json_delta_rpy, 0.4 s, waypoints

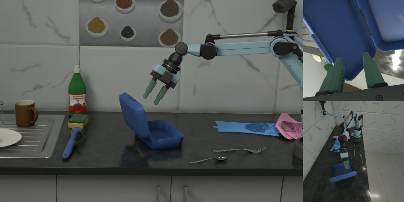R 609 -93 1043, 51 16 -84, -85 -2 -52, 36. Camera 727 1696 1565, -6 -96 -28, -100 6 3

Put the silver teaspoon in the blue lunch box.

{"arm": {"position": {"x": -81.5, "y": 59.2, "z": -32.8}, "rotation": {"roll": 14.5, "pitch": 7.2, "yaw": -26.7}}}
